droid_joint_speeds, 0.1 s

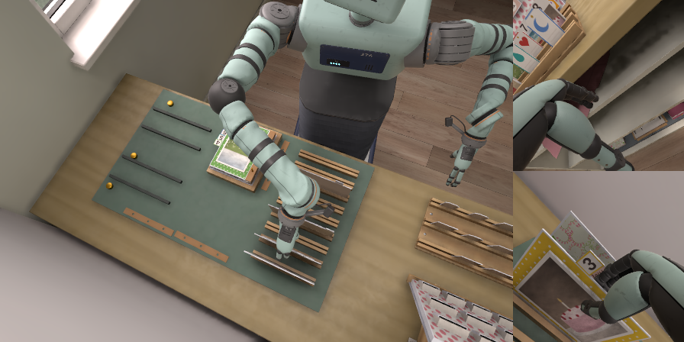R joints 114 38 -92 73 -134 80 -125, 691 -59 904, 2 0 -100, 98 -18 2, 11, tips 13 27 104, 17 50 105, 4 51 105. L joints -35 43 22 143 58 -66 35, 287 384 720, -1 0 -100, -100 0 1, 81, tips 13 10 103, 18 -89 104, 3 -90 105. Torso joints 140. Base. Camera 839 -5 1832, -34 -19 -92, -26 96 -10

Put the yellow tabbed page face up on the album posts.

[0.00, 0.00, 0.00, 0.00, 0.00, 0.00, 0.00, 0.95, 0.000, 0.009, 0.000, 0.000, -0.013, 0.000, 0.000, -0.012, 0.000, 0.00, 0.00, 0.00, 0.00, 0.00, 0.00, 0.00, 0.00, 0.000, 0.000, 0.000, 0.000, 0.000, 0.000, 0.000, 0.000, 0.000, 0.000, 0.000, 0.000, 0.00]
